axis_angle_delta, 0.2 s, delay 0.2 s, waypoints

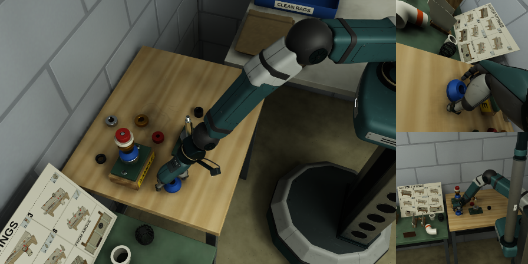R 589 416 16, 11 -10 -99, 66 75 0, 47, tips 15 4 125, 15 90 126, 6 43 74. Camera 299 850 1031, 23 -52 -82, -92 -39 -2

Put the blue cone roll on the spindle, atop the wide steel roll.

position: 0.0 -0.1 -0.3; rotation: 0.73 0.62 0.30 0.3; gripper: 3.7; thumb: 0.0 0.7 0.0; index: 0.0 -0.8 0.0; middle: 0.0 0.0 -0.1
